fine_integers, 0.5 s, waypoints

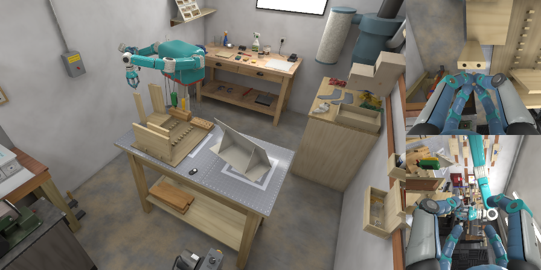R 348 -194 1409, 0 100 0, 71 0 71, 56, tips 0 -34 123, 35 0 123, 0 35 123, -35 0 123. L 561 135 1304, -2 7 -100, -88 47 5, 2, tips 0 8 122, 7 0 123, 0 -7 122, -8 0 123. Base. Camera 1266 1639 2123, -53 -56 -63, -73 68 0
34849,-19403,140942,-7312,-17588,-17617,5564,0,-3438,12339,3486,0,12327,0,3466,12283,-3452,0,12322,56129,13451,130412,-16009,26778,1174,224,0,842,12215,722,0,12275,0,-721,12230,-825,0,12252,0,0,0

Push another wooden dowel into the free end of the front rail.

35073,-19234,140949,-7318,-17584,-17598,5558,0,-3279,12335,3457,0,12322,0,3413,12279,-3328,0,12320,56257,13880,130212,-16025,26792,1167,0,0,-540,11329,-1076,200,11080,-100,879,11330,1072,300,10970,-377,102,-180
